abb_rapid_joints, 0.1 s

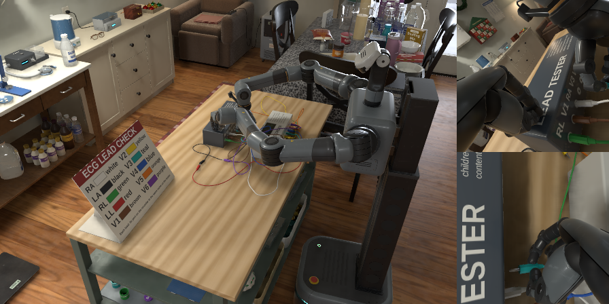R joints 76 57 -82 68 -82 85 -22, 617 -209 36, 30 42 -86, -61 -61 -51, 0, tips 14 35 108, 24 53 109, 6 45 64, -14 42 57. L joints 76 28 -72 72 77 -32 5, 699 -123 100, 16 -25 -96, -53 79 -29, 0, tips 15 -47 121, 24 -51 125, 6 -52 125, -13 -51 121. Torso joints 570. Base. Camera 177 1485 1129, 23 -79 -57, -96 -28 0
T_ROB_R: MoveAbsJ [76.3,56.8,-82.0,67.9,-82.3,85.0,-22.3], vmax, fine, tool0;
T_ROB_R: g_MoveTo 0.0;
T_ROB_R: Set_thumb [13.6,35.1,107.6];
T_ROB_R: Set_index [24.4,52.8,109.4];
T_ROB_R: Set_middle [5.6,44.9,63.6];
T_ROB_R: Set_ring [-13.5,42.4,56.8];
T_ROB_L: MoveAbsJ [76.2,27.6,-71.6,72.5,77.0,-31.9,5.1], vmax, fine, tool0;
T_ROB_L: g_MoveTo 0.0;
T_ROB_L: Set_thumb [14.9,-46.8,121.0];
T_ROB_L: Set_index [23.9,-51.5,124.7];
T_ROB_L: Set_middle [5.6,-51.9,124.5];
T_ROB_L: Set_ring [-12.9,-51.2,121.2];
Set_torso [569.9];
Set_base [0.0,0.0,0.0];

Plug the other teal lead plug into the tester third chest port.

T_ROB_R: MoveAbsJ [76.2,59.7,-81.6,72.9,-82.0,85.3,-20.2], vmax, fine, tool0;
T_ROB_R: g_MoveTo 0.5;
T_ROB_R: Set_thumb [20.5,51.6,99.6];
T_ROB_R: Set_index [23.4,36.6,97.1];
T_ROB_R: Set_middle [5.6,45.0,63.5];
T_ROB_R: Set_ring [-13.4,42.5,56.8];
T_ROB_L: MoveAbsJ [76.0,26.6,-71.8,71.0,77.7,-31.8,4.0], vmax, fine, tool0;
T_ROB_L: Set_thumb [19.2,-67.5,109.8];
T_ROB_L: Set_index [22.8,-34.1,116.5];
T_ROB_L: Set_middle [5.6,-42.8,119.9];
T_ROB_L: Set_ring [-12.6,-51.0,121.2];
Set_base [-0.1,0.0,0.0];
